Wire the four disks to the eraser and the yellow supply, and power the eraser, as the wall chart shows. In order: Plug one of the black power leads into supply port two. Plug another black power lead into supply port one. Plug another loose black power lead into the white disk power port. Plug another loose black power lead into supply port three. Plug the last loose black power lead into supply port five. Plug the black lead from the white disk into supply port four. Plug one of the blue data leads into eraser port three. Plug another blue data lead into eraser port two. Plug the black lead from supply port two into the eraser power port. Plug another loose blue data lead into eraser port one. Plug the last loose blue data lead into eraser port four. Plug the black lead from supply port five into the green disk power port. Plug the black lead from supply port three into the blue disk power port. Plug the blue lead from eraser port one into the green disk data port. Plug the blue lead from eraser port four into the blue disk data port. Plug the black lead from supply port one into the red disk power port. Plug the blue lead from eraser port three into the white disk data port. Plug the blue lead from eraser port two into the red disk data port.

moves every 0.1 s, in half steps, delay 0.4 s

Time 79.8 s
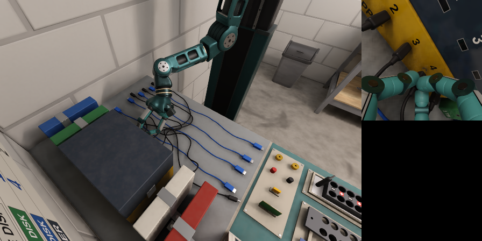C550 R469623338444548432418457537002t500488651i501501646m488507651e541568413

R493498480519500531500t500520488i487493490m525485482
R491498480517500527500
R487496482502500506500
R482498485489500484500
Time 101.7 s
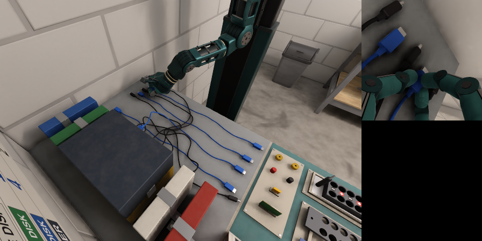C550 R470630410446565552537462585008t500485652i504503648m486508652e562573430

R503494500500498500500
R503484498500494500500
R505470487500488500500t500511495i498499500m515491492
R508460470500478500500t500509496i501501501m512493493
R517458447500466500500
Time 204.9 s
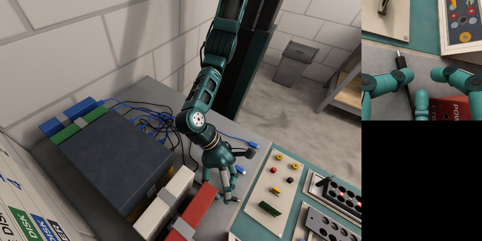C550 R538627287521564426415475454025t500481651i519511652m481511653e534563379

R502470513
R498478504t500500499
hold
R499498498
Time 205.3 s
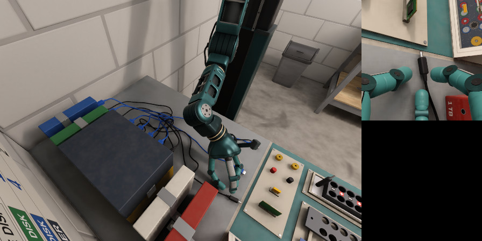C550 R543627295520565427415475454028t500477653i519511652m481511653e539568389

hold
hold
R495494496
R489490488
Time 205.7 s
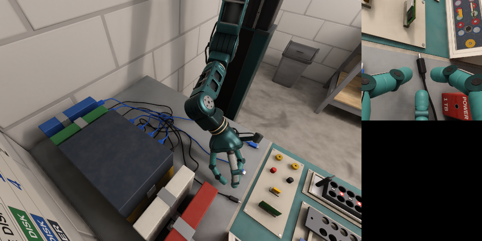C550 R543623296521565427415475454028t500477652i519511652m481511653e539569391

R482490478
R479496473
R480502475
R486506483
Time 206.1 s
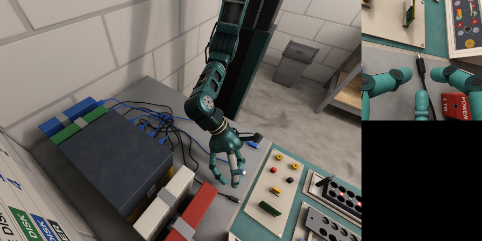C550 R543622296521565427415475454028t500477652i519511652m481511653e539569391

R491504491
hold
hold
hold
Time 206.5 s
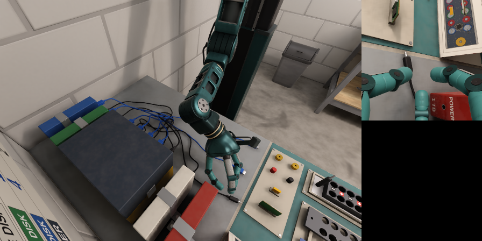C550 R539621291521565427415475454028t500477652i519511652m481511653e536566385

R500510493
R499520484
R498526480
R499526484
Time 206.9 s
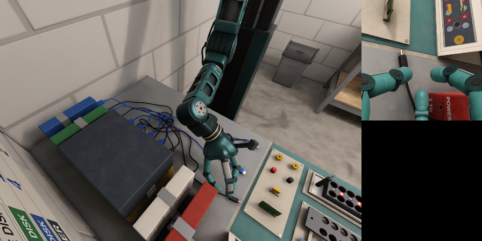C550 R538622290521565427415475454028t500477652i519511652m481511653e536566384

R506522498
R513514515
R522510531t500499501
R527506539t500497502
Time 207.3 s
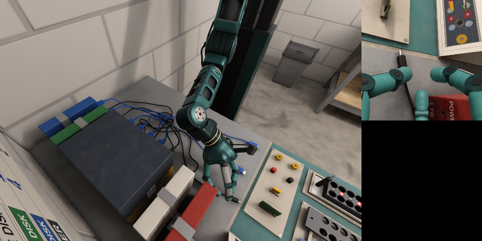C550 R538625288521565427415475454028t500477652i519511652m481511653e534564380

R528496537
R521484530
R510476522
R501470512
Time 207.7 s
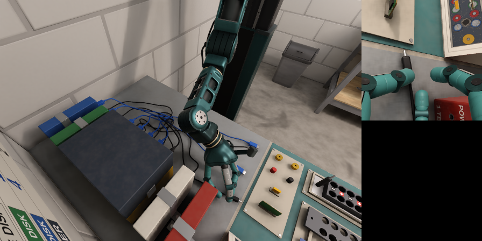C550 R540628289521564426415475454026t500480651i519511652m481511653e535564382

R498478504
hold
R500500500
hold
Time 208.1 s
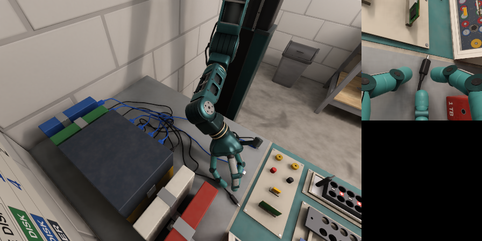C550 R544625296520565427415475454028t500477653i519511652m481511653e539569390

hold
R500500500
R500502500e498484497
Re497470492
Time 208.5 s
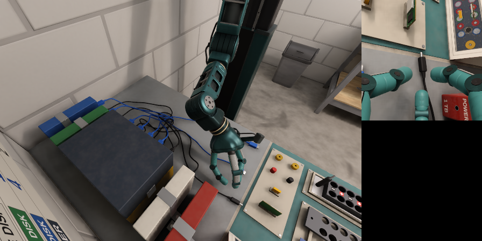C550 R544623296521565427415475454028t500477653i519511652m481511653e540569391

Re496460491
Re495462489
R498500501e496464491
R498498501e496470491
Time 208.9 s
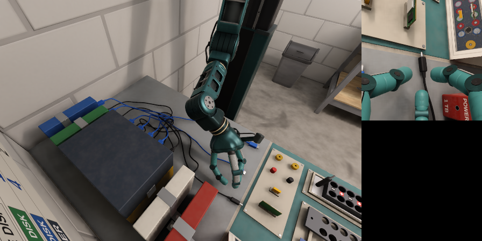C550 R544623296521565427415475454028t500477653i519511652m481511653e540568391

Re498480494
hold
hold
hold
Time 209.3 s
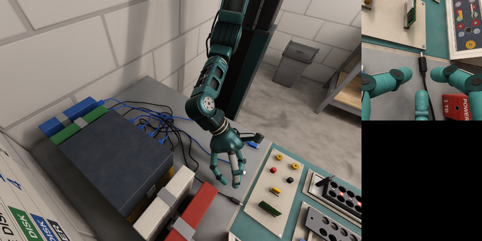C550 R544623296521565426415475454028t500477653i519511652m481511653e539560389

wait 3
R500498500e501512504
Re503524508
Re504534509
Re504536509
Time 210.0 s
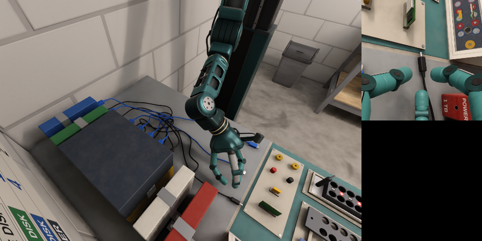C550 R544622296521565427415475454028t500477653i519511652m481511653e538558388

Re504542509
Re504544509
Re503546508
Re502544506
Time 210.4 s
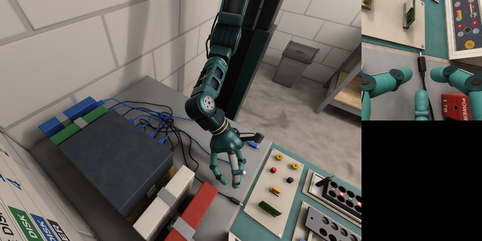C550 R544622296520565427415475454028t500477653i519511652m481511653e539562390

Re501540504
R500500500e501534502
Re501528502
R500502500
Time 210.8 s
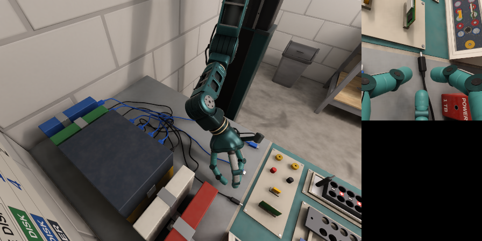C550 R544622296520565427415475454028t500477653i519511652m481511653e540570392

Re500512500
hold
hold
hold
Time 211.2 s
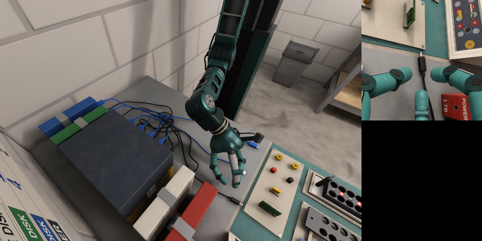C550 R544622296521565427415475454028t500477653i519511652m481511653e540578392

hold
R497500500498494501500t500503500i499499500m502499500
R494502499498486504500t500504498i496498498m504498498
R489502495497476507500t500502500i499499500m502499500
R485504493497466509500
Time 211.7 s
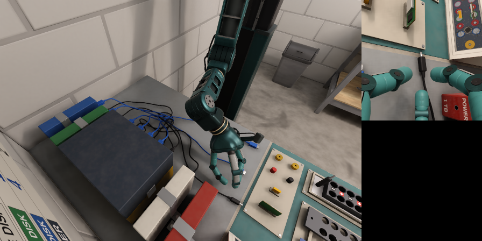C550 R544622296521565427415475454028t500477653i519511652m481511653e540579392

R480504492497458509500
R480506492497456509500
R480504492497456509500
R483504493497462509500
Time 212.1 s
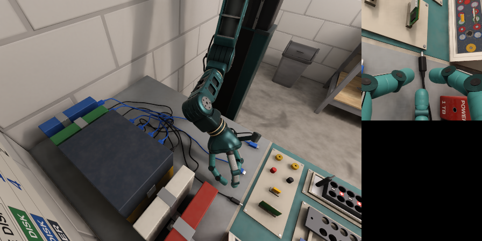C550 R543623296526564428420472447022t500480652i517510651m483510652e538578389

R487502495497472509500
R493502497497480507500
hold
hold
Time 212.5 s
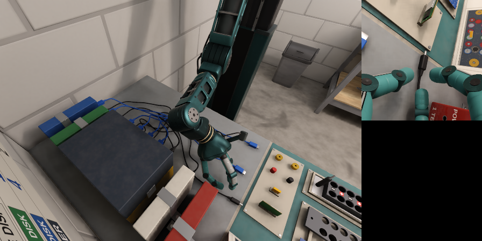C550 R540624295542564436441466427024t500480653i518510652m483510653e532572378

hold
R506504488
R514510478
R522514468
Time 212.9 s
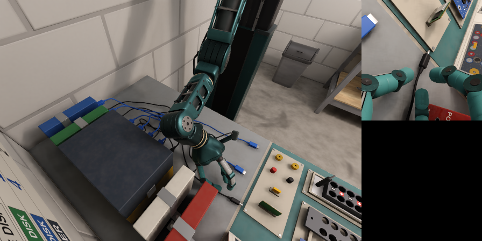C550 R538624294549565442455462419024t500480653i518510652m483510653e529568372

R525518463
R528516466
R526516477
R518514487
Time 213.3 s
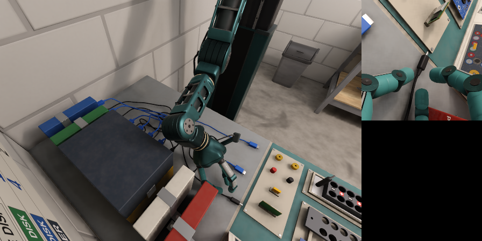C550 R539625292549565442455462419024t500480653i518510652m483510653e529566370

R508512494
hold
R502506499
hold
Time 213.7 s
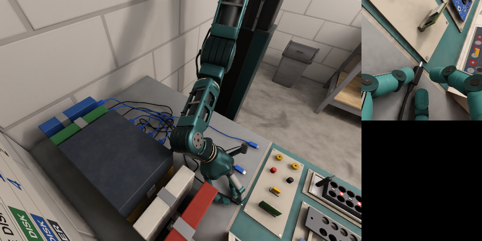C550 R545629285549565442455462419024t500480653i518510652m483510653e529561363

Rt500501501i498499500m502499500
Rt500504501i496498500m504497500
hold
Rt500504500i496498500m505497500
Rt500501499i499499499m502499499
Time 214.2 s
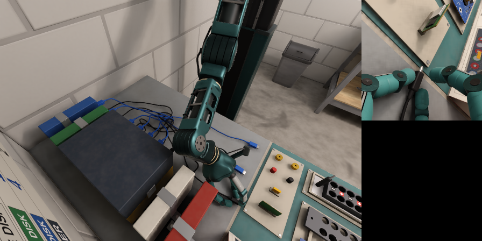C550 R546630285549565442455462419023t500481652i518510652m483510652e529559361

Rt500504497i495497497m506496496
Rt500508496i491495495m511494494
Rt500510496i489494494m513493493
Rt500509496
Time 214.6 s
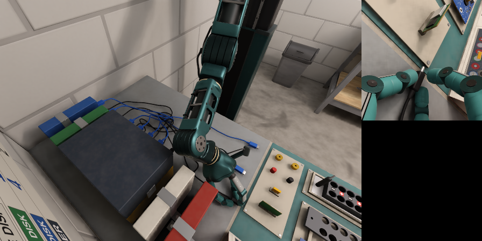C550 R546630285549565442455462419015t500485653i514508652m485508653e530559361

hold
Rt500507497i501500501m510494495
Rt500504498i505503503m506497497
Rt500503499i506504504m504497498
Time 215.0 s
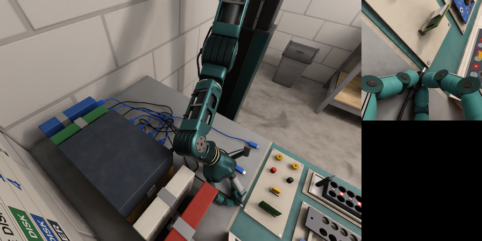C550 R546630285549565442455462419007t500487651i506504648m487507652e530559361

Rt500505498i503502502m507496497
R500496500500508500500t500504498i502501501m506497497
R500488500500516500500t500505498i499500500m507496497
R502476503500528500500t500504498i501500500m506497497
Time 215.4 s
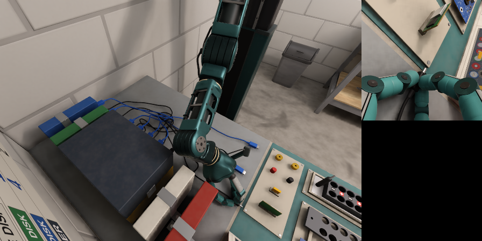C550 R546630285549565442455462419006t500487652i505503648m487508652e530559361

R502468506500540500500t500503498i501501500
R501470512500550500500t500504498i501500500
R498472514500556500500t500505498i499499500m507496497
R496478515499558498500t500507497i497498498m508495496
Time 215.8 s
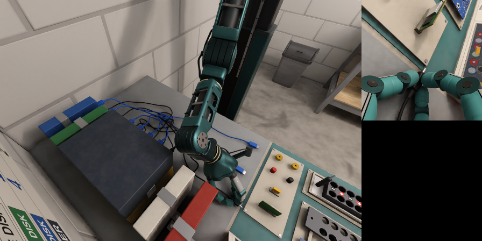C550 R545629284544566439449462423008t500486652i508504649m487508652e531563365

R494482516497560500500t500505498i499499499m506496497
R494486516497560500500t500504499i502501501m504497498
R494486516500558500500t500504498i502501501m505497497
R493486517500558500500t500504498i502501501m504497498
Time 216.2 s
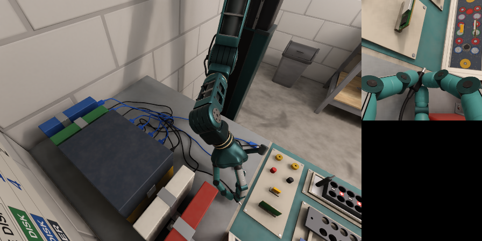C550 R545623287519566428425462445009t500486652i508505649m487508652e538574380

R491488519500558500500
R489492522500558500500
R485496528500558500500
R477506526497554500500
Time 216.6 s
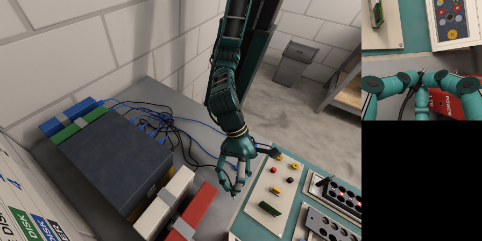C550 R543619290488566426410462481009t500486652i508505649m487508652e545580393

R470516521497548500500
R466522504500536500500
R469522490500524500500
R477514484500512500500
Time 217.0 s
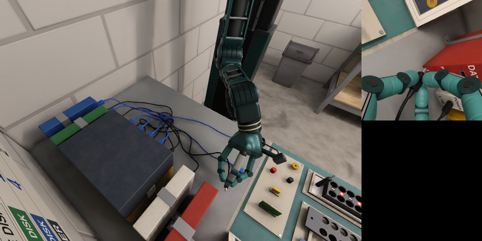C550 R539618295459566437409462518009t500486652i509505649m487508652e549582400

R486506488
R494502492500502500500
hold
hold
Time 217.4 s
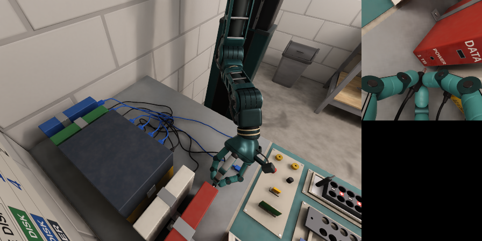C550 R532622295446565447416462539009t500486652i509505649m487508652e549582399

hold
R495498493503500498500
R489498488505500497500
R490496485
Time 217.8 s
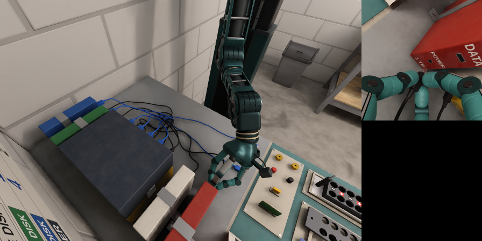C550 R531623294445565448417462540009t500486652i509505649m487508652e549581397

R492500489
R494500492
R494500495
R495500496
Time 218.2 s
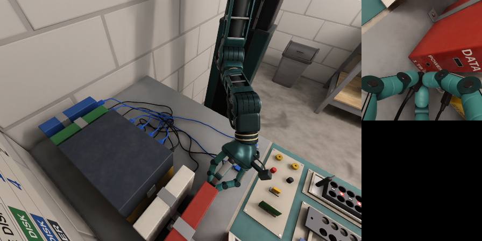C550 R530622293446567449416463540009t500486652i509505649m487508652e549581395

R497500495
hold
R498500497t500505498i499499499m506496497
Rt500506498i497498499m508495497
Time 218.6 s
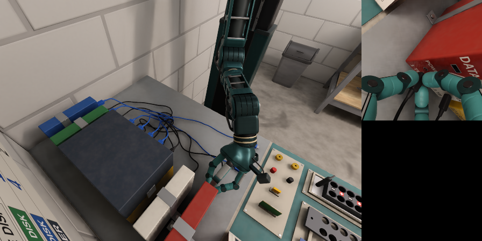C550 R529622291446567449416463540009t500487652i509505649m487508652e548580393

Rt500507497i496498498m509494496
R497500500497500502500t500510495i493496496m512492493
R498502501488494511500t500516491i487493491m520488487
R501506504477486523500t500519489i486492489m524486483
R501506504469480529500t500520488i488493491m524485483
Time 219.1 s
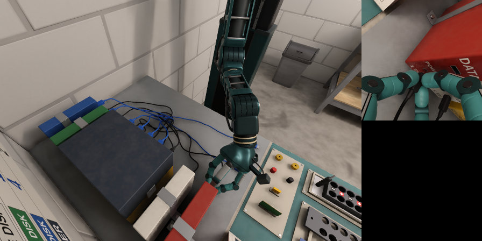C550 R529622291446567449416463540008t500487652i507504649m487508652e548580392

R501506504468480525500t500518490i491495494m522487486
R496502501473488504500t500514492i496498498m517490490
R492498496480496485500m516490490
R490496490495500496500t500516492i496497497m518489489
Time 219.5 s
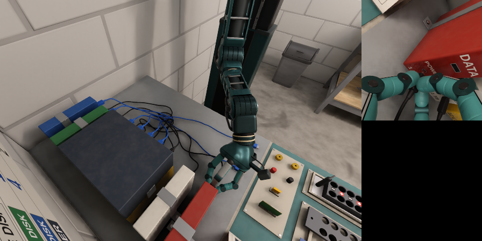C550 R529623291443556439418458539002t500488651i501501645m488507651e549581397

R493496483508500519500t500518490i493496495m520487487
R493498480516500533500t500520489i491495494m522486485
R493498480516500530500t500520488i490494493m523485484
R489496481503500508500m523485484
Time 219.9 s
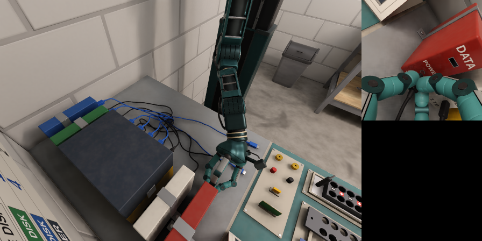C550 R528623291447544427415464539002t500487652i501500645m488507651e549583405

R483496483490500482500m523485484
R481498487483502468500i491494493m523485484
R480498485482502471500i490494492m524486483
R487500485494500492500
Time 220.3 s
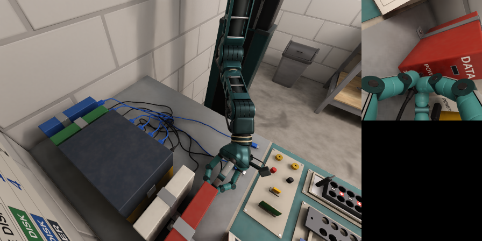C550 R528622290440541431424445534001t500488651i500500645m488507651e549582401

R491498484506500515500
R491498484508500519500
hold
hold
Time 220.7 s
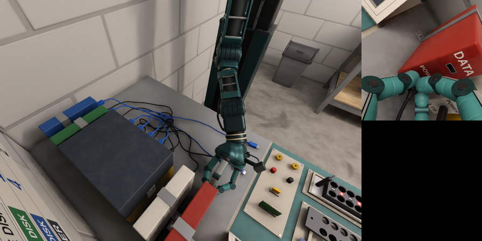C550 R527622289447544428415464539001t500488651i500500645m488507651e548582403

R495498493498502501500t500515492i492495494m519489488
R501498502t500505498i497498498m507496497
R503498505t500499500i501500500m499500500
R506496508t500499500i501501500
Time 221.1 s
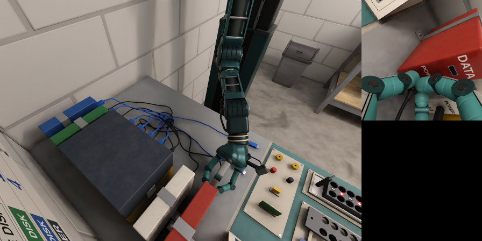C550 R527623289444543429419455537001t500488651i500500645m488507651e549582401

R510494515t500499499i502501500m499501499
R515490521t500499499i503502500m499501499
R521480529t500498499i503502500m498501499
R524472534m498501500
